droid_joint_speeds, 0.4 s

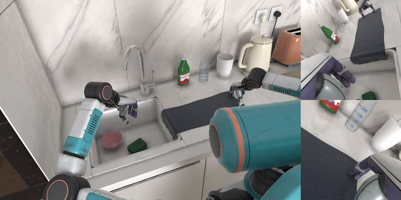R joints 99 64 -95 94 65 -60 48, 620 -350 931, 0 1 -100, 99 -16 -1, 75, tips 15 3 122, 24 92 122, 6 93 123, -9 32 78, -18 32 70. L joints 86 56 -54 97 97 -83 -14, 545 229 1069, 0 0 -100, -58 81 0, 33, tips 15 -24 122, 21 -71 123, 5 -71 122, -13 -72 119, -27 -74 108. Torso joints 332. Camera -125 307 1653, 77 -20 -60, -31 -95 -9

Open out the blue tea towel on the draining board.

[0.00, 0.14, 0.01, -0.22, 0.18, 0.14, -0.39, 0.21, 0.000, 0.000, 0.000, 0.000, 0.000, 0.000, 0.000, 0.000, 0.000, 0.000, 0.000, 0.000, 0.000, 0.000, 0.000, 0.00, 0.00, 0.00, 0.00, 0.00, 0.00, 0.00, 0.65, 0.000, 0.000, 0.000, 0.000, 0.000, 0.000, 0.000, 0.000, 0.000, 0.000, 0.000, 0.000, 0.000, 0.000, 0.000, -0.002]
